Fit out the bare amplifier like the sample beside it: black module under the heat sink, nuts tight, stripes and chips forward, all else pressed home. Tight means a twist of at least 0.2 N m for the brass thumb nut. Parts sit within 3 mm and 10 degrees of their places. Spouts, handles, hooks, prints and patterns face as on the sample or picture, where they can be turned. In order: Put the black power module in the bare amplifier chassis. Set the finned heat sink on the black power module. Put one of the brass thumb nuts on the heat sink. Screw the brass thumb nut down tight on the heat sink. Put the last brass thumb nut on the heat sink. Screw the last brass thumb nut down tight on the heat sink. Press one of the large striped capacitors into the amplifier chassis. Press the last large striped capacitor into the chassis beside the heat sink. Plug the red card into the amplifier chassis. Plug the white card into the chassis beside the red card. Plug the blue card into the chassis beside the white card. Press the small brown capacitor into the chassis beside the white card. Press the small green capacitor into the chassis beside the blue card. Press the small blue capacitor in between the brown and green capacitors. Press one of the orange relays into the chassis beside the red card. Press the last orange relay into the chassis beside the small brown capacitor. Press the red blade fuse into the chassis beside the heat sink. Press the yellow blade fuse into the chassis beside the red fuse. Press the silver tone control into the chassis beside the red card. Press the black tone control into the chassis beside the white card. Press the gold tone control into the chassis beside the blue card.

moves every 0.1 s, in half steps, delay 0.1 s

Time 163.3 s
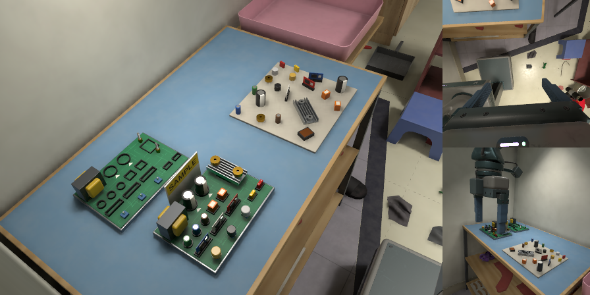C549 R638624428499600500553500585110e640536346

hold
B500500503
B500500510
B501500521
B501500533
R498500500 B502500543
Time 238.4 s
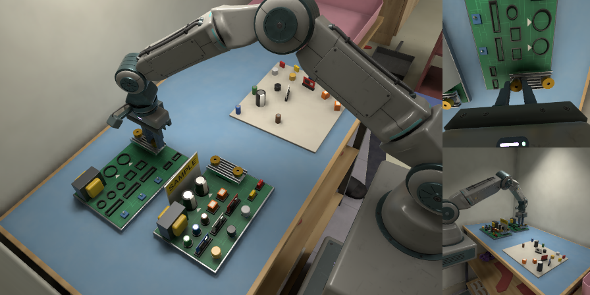C549 R443681410500600500423500564024e521585391

R502502498500614498500
R502502498500614500500
R502502498500614500500
R502502498500614500500
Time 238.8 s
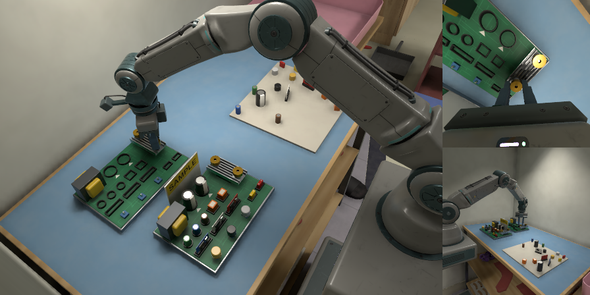C549 R443681410499600500493500600024e518583385

R502502498498614498500
R502502498498614500500
R501502496500614500500
R501502496500614500500
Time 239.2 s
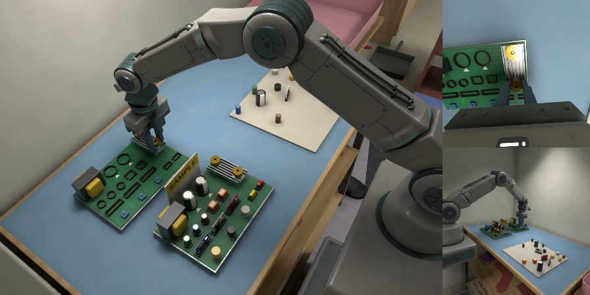C549 R443681410500600500566500575024e516582380

R503504495498614500500e490500478
R503504495498614500500
R503504495498614500500
R501504496500614498500
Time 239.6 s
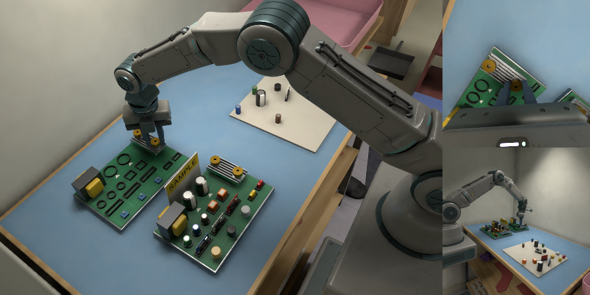C549 R443681410499600501600501505024e513582374

R501504496500614498500
R501504494498614500500
R501504494498614500500
R501504494500610498500
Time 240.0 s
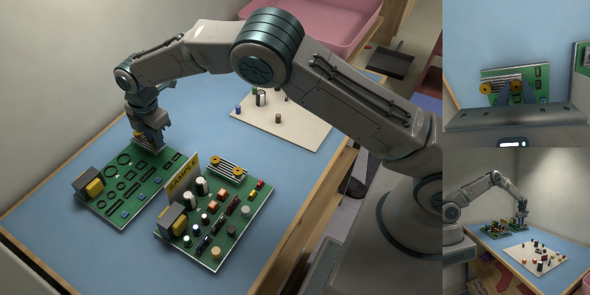C549 R443681410500600501573501431024e510583368

R501504494500594498500
R501504494498572500500
R501504494498540500500
hold
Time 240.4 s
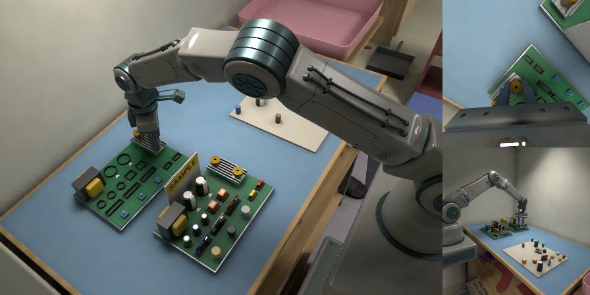C549 R443681410500600501515501401024e508584364

R501504494500502498500
hold
hold
hold
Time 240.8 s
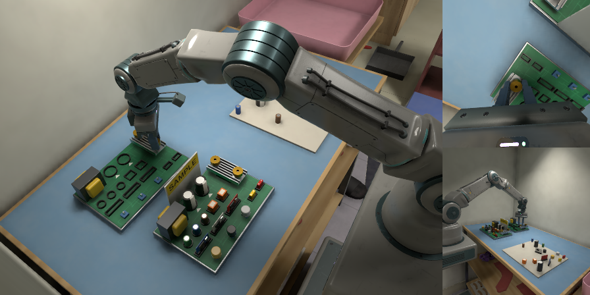C549 R443681410500600501508501400024e508584363

R500500500500500500500
hold
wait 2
R501502496498470500510
R501504494498442500508
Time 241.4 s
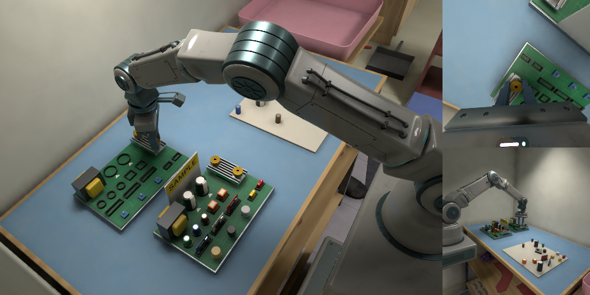C549 R443681410500600501508501400024e508584363

R501504494498414498500
R500500498500398500500
R500500500500388500500
R500498502500386500500
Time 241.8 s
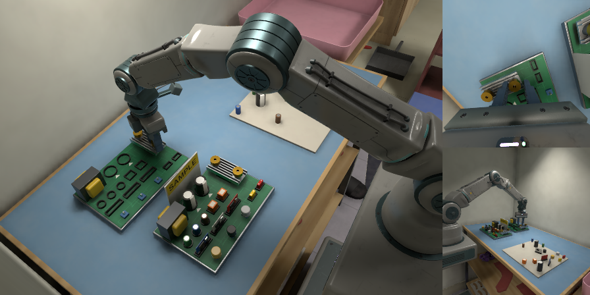C549 R443681409500600500565500424032e509583367

R500498502500386500500
R500498500500386500500
R502500500500386500500
R500500500500386500500
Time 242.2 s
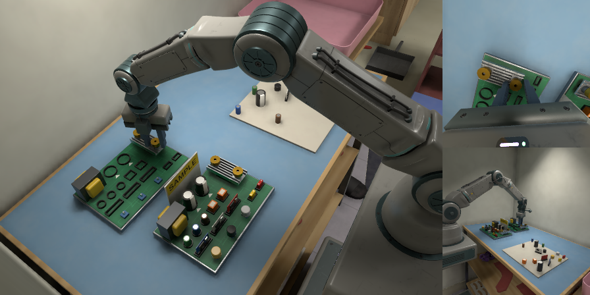C549 R443681409500600501600500494032e512582372

R500500502498386500500
R500500500500386500500
R500500502500388500500
R500500500500388500500
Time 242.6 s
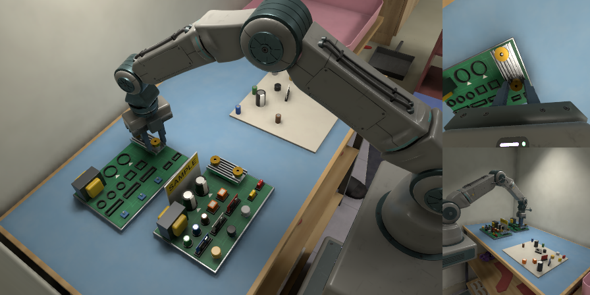C549 R443681409500600500574500567032e515582378

R500500502500386500500
R500500500500386500500
R500498500500386500500
R500498500500386500500
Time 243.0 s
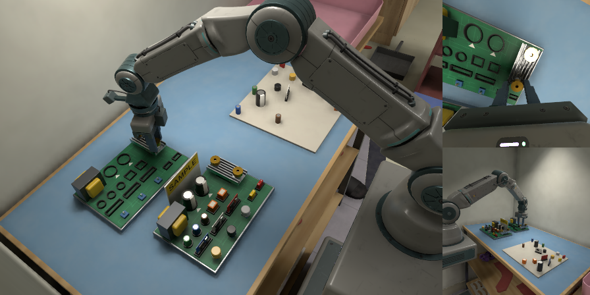C549 R443681409500600500504500600032e517583383

R500500502500386500500
R500500500502388500500e512512532
R500500500502388500500
R500500502500386500500
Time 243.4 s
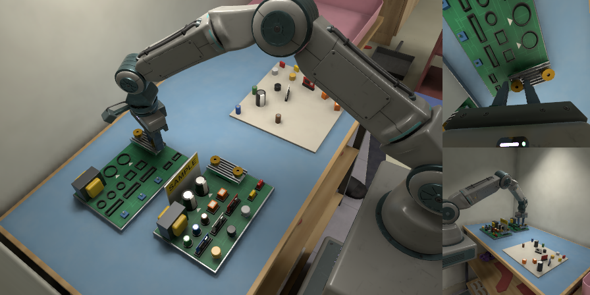C549 R443681409500600500431500573032e520585389

R500500502500386500500
R500500502500386500500
R500498500500386500500
R500500500500390500500
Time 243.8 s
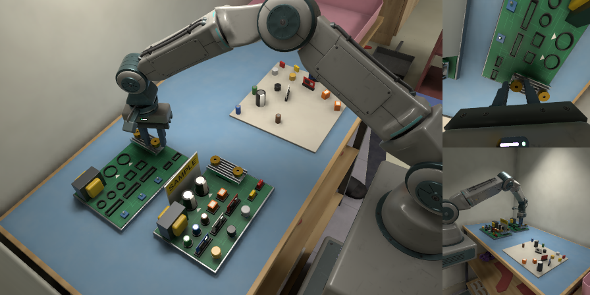C549 R443681409500600500400500501032e523587395

R500500500500408500500
R502500500500434500489
R500498500500486500500
R500500500500538500500
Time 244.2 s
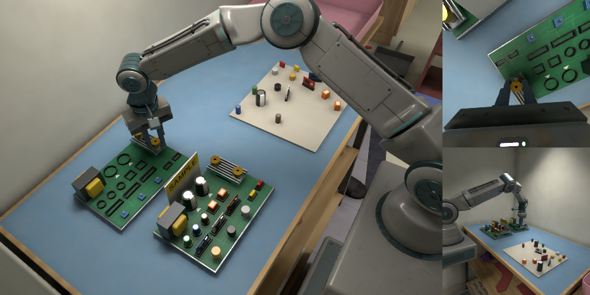C549 R443681409500600500415500447025e524590399

R500500500500580500500
R500500500500602500495
R500500500500612500500
R500500500500614500500
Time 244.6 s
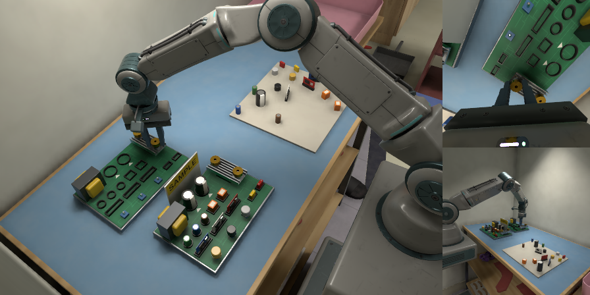C549 R443681409500600500400500501025e523588396

R502500498500614500500
R502500498500614500500e492488477
R502500498500614500500
R502502498500614500500
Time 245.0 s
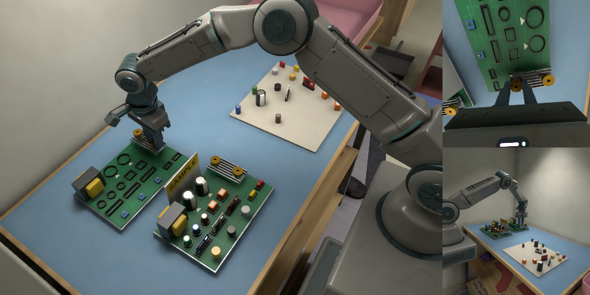C549 R443681410500600500431500572025e521585391

R502502498500614500500
R502502498500614500500
R502502498500614500500
R502502498500614500500
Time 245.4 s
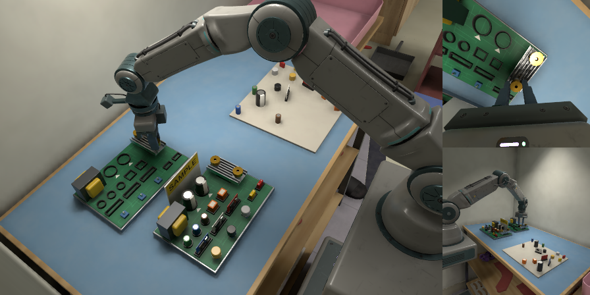C549 R443681410500600500504500600025e518583385

R501502496500614500500
R501502496500612500500
R501502496498612500500
R503502495498614500500
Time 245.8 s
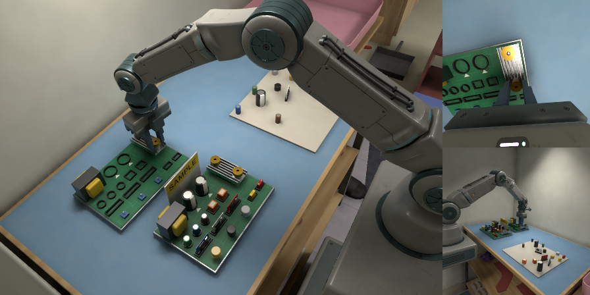C549 R443681410500600501574500567025e515582379

R503502495498614500500
R501502494500614498500
R501504494500614498500
R501504494498614500500
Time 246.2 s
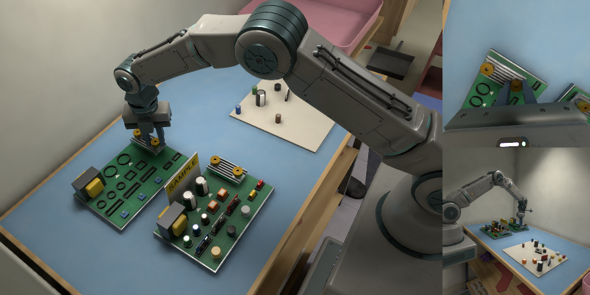C549 R443681410500600501600500494025e513582373

R501504494498612500500
R501504494500612500500
R501504494500614500500
R501504494500610500500
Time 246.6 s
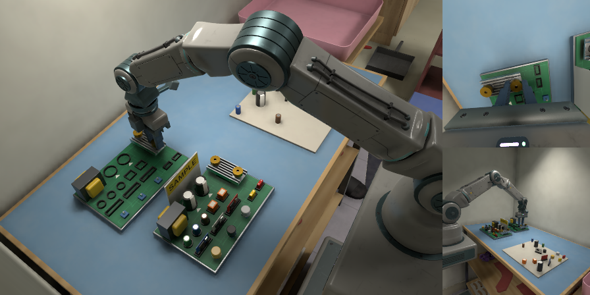C549 R443681410500600501566501425025e510583367

R501504494498594500500
R501504494500572500500
R501504494500540498500
hold
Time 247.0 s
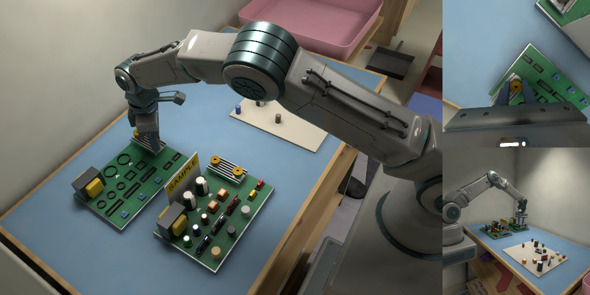C549 R443681410499600501511501401025e508584363

hold
R501504494498500500500
hold
hold
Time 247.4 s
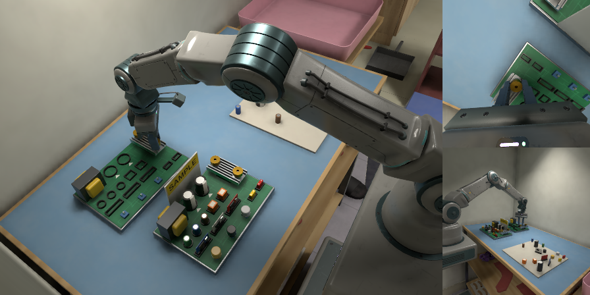C549 R443681410500600501508501400025e507585362

R500500500500500500500
hold
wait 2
R501502496498470498510
R501504494498440498507
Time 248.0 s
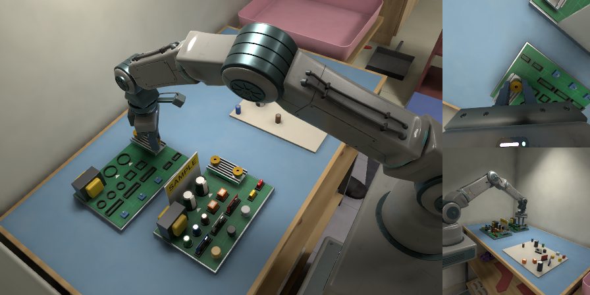C549 R443681410500600501508501400025e507585362

R501504494500410500500
R500500498500394500500
R500498500500386500500
R500500500498384500500
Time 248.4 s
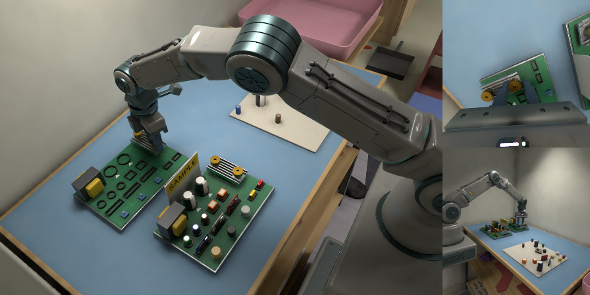C549 R443681409500600500567500425032e509584366

R500500500498384500500
R502498502500384500500
R500498502500384500500
R500498500500384500500
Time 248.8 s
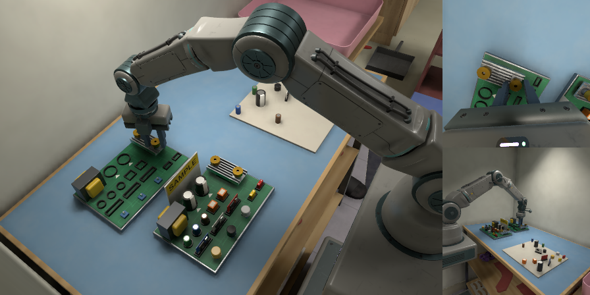C549 R443681409500600500600500497032e512582372

R500500502500384500500
R500500500500384500500
R500500500500384500500
R500500500500384500500
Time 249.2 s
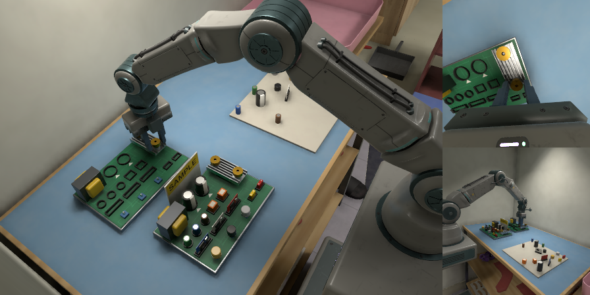C549 R443681409500600500571500571032e515582377

R500500500500384500500
R500500502500384500500
R500500502500384500500
R500500502500384500500
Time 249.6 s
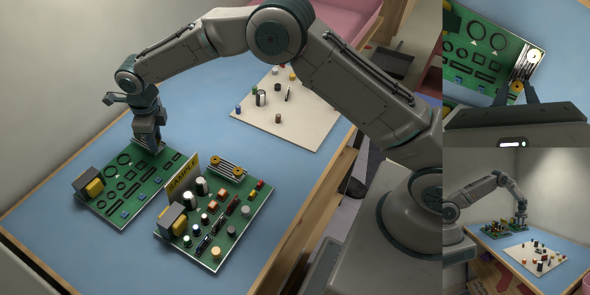C549 R443681409500600500497500600032e517583383

R500498500500384500500
R500500500500384500500
R500500500500386500500
R500500500502386500500e514514532
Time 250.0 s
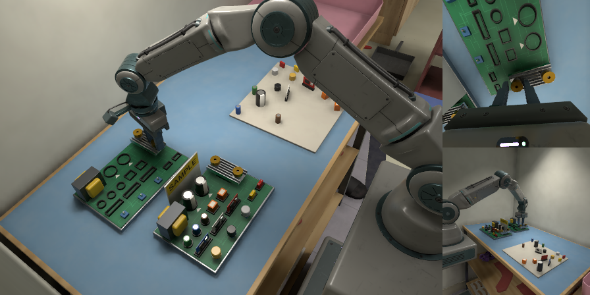C549 R443681409500600500425500566032e520584389

R500498500502384500500
R500500502500386500500
R500500502500404500500
R500500500500432500490
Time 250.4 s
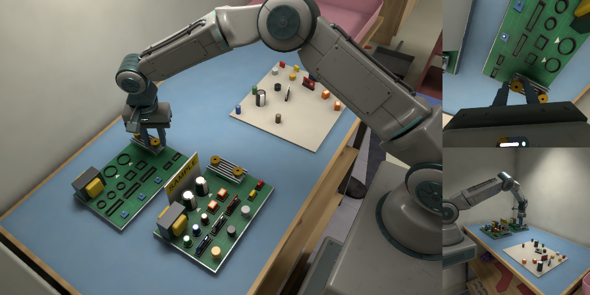C549 R443681409500600500400500493032e522587395

R500500498500486500500
R502500500500540500500
R502502498500582500500
R502502498500604500495
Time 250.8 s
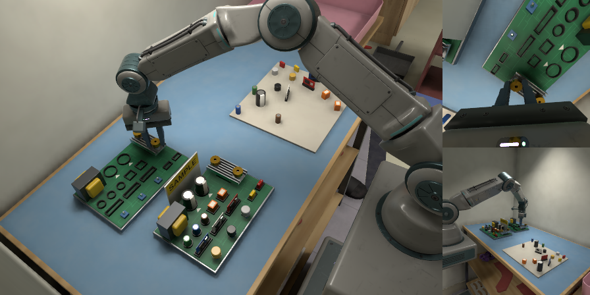C549 R443681409500600500400500493025e523588396

R502502498500616500500
R502502498498618500500
R502502498498618500500
R502502498500618500500
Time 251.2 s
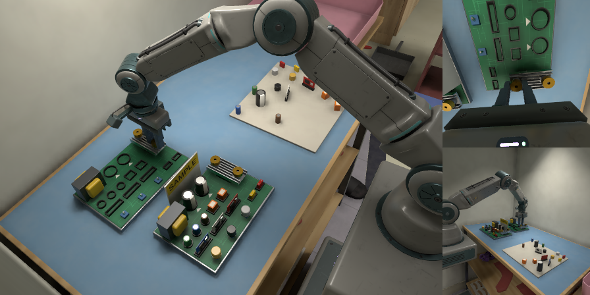C549 R443681410500600500425500566025e521585391

R502502498500618498500
R502502498500616500500
R501502496500616500500
R501502496500618500500
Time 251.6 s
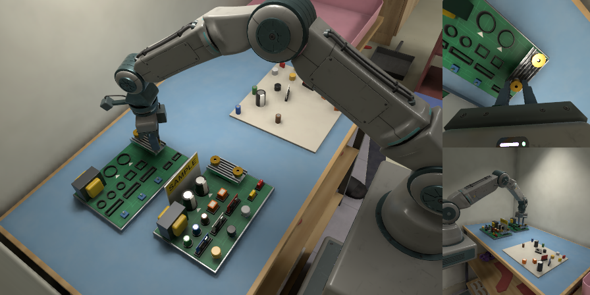C549 R443681410500600501496499600025e518583385

R501502496498618500500
R501502496498618500500
R501502496498618500500
R501504496500618498500
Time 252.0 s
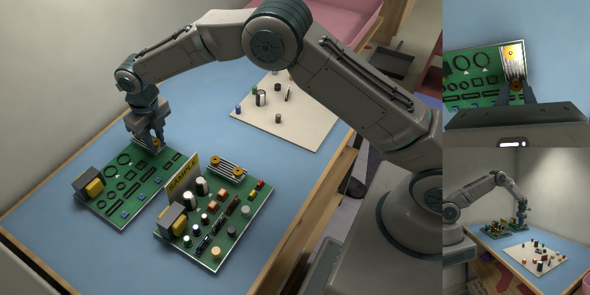C549 R443681410499600500570500571025e515582379

R501504496500618498500
R501504496500618500500
R501504496500618500500
R501504494498616500500
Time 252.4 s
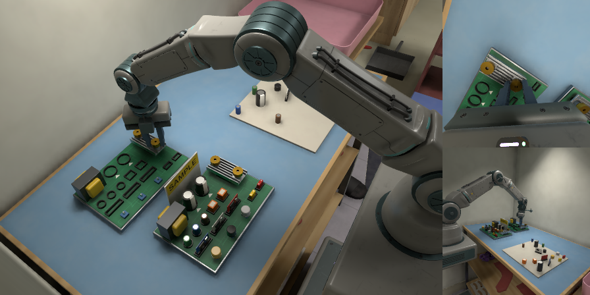C549 R443681410500600501600500497025e512582373

R501504494498616500500
R501504494498618500500
R503504493500618498500
R503504493500614498500e487508476
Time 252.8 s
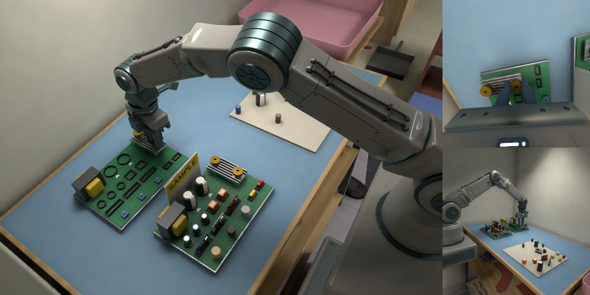C549 R443681410499600500567501426025e510583367

R503504493500596500500
R503504493500574500500
R503504493498544498500
R503504493498518498500
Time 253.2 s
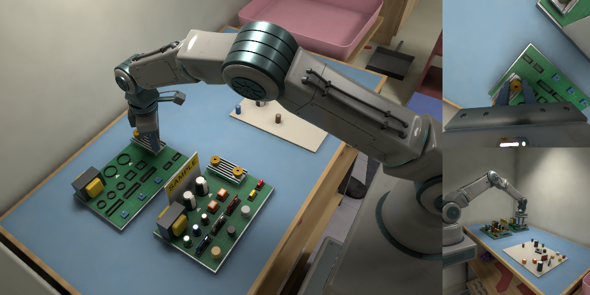C549 R443681410499600501512501401025e508584363

hold
hold
R500500500500500500500
hold
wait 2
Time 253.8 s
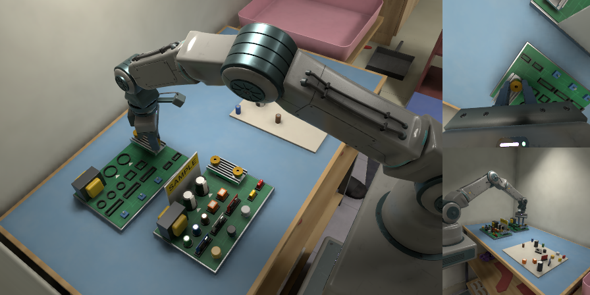C549 R443681410500600501508501400025e507585362

R500500500
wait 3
R500500500500496500510
R502502498500472498507
R501504496500444498500
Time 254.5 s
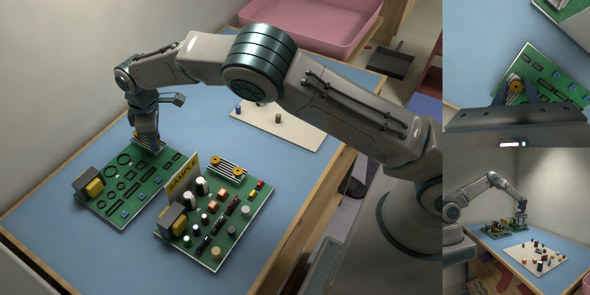C549 R443681410500600501511501401035e507585362

R501502496498414500500
R502500498498394500500
R500498502500384500500
R500500500500382500500
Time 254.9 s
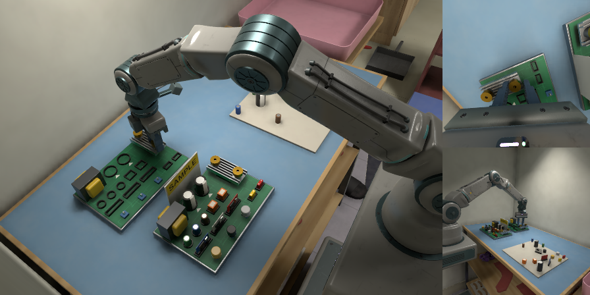C549 R443681409500600500567500426032e509584366

R500500500500382500500
R500500502500382500500
R500498502500382500500
R500498500498382500500
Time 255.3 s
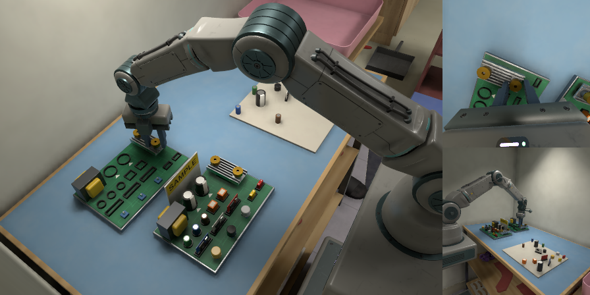C549 R443682409500600501600500499032e512583372

R500498500498382500500
R500500500500382500500
R500502500500384500500
R500500500500384500500
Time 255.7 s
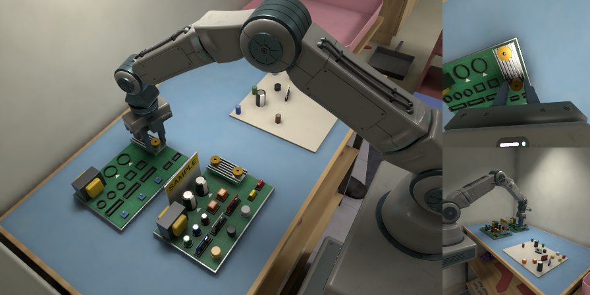C549 R443681409500600500568500573032e515582378

R500500502500382500500
R500498502500382500500
R500500502500382500500
R500500500500382500500
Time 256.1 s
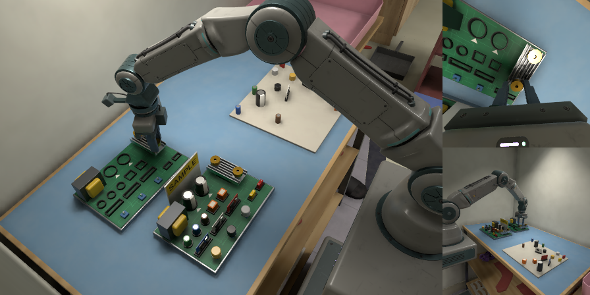C549 R443681410500600500493500600032e517583384

R500500500500382500500
R500500500500382500500
R500500500500382500500
R500500502502382500500e514514532
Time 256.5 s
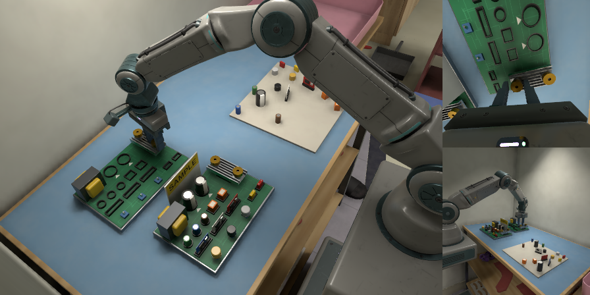C549 R443682410500600500421500562032e520585389

R500498502502382500500
R500500502500386500500
R500500500500404500500
R500500500500432500490
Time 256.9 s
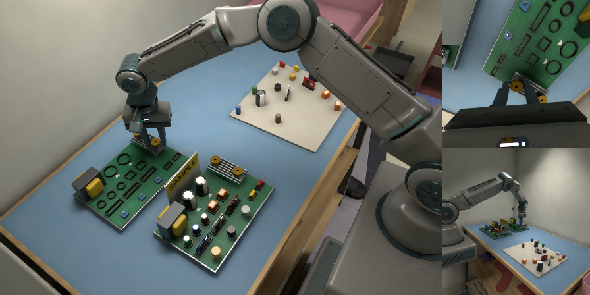C549 R443682410500600500401500486032e522588395

R500500498500486500500
R500500500500540500500
R502500500500584500500
R502500500500606500500
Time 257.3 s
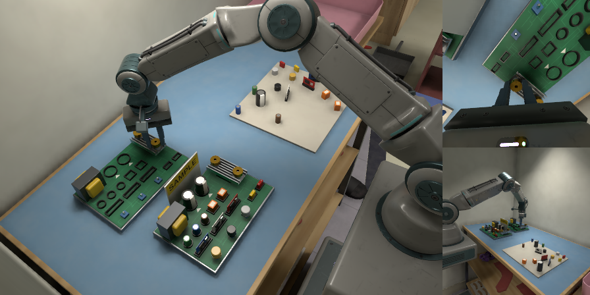C549 R443681410500600500401500486025e523588396

R502500498500616500496
R502500498500618500500
R502500498500618500500
R500500498500618500500
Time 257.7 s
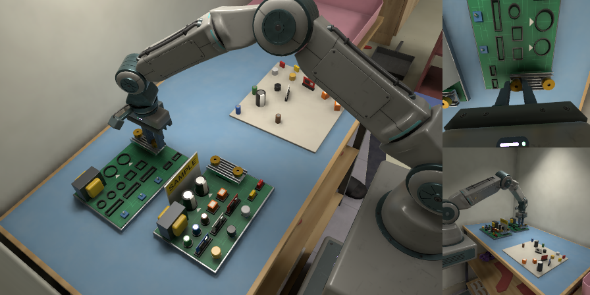C549 R443681410500600500421500562025e521585391

R500502498500618500500
R500502498500618500500
R502502498500618500500
R502502498500618500500
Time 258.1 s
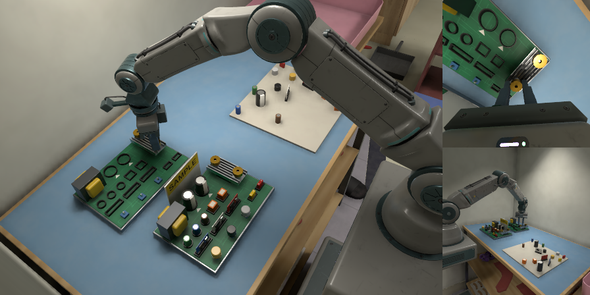C549 R443681410500600500492500600025e518583385

R502502498500618500500
R502502498500618500500
R502502498500618500500
R502502498500618500500
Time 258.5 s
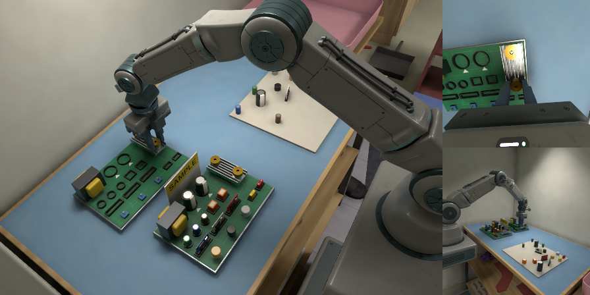C549 R443681410500600500568500573024e515582379

R502502498500618500500
R502502498500618500500e488502478
R501502496498618500500
R501504496498618500500
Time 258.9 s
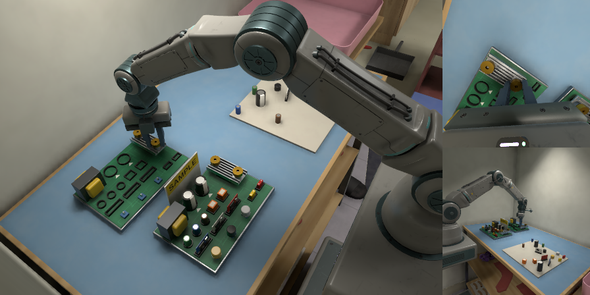C549 R443681410500600501600500499024e512582373

R501504496500618500500
R501504496500618498500
R503504495500618498500
R503504495500614500500
